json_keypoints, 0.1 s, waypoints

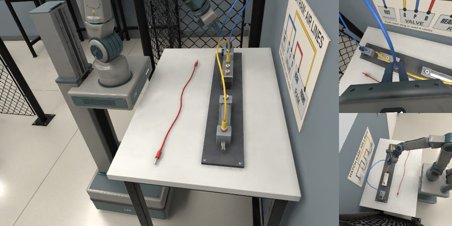R 534 42 1134, 47 33 -82, 43 -90 -11, 14. Base. Camera 586 -910 1542, -23 73 -64, 97 21 -11
{"arm": {"points": [477.6, 2.9, 1233.1, 526.4, 57.1, 1136.3, 540.7, 27.0, 1132.5]}, "base": [0.0, 0.0, 0.000]}

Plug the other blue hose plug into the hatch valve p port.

{"arm": {"points": [432.5, 71.9, 1165.8, 499.0, 107.5, 1071.9, 503.9, 88.0, 1070.2]}, "base": [0.2, 0.0, 0.000]}
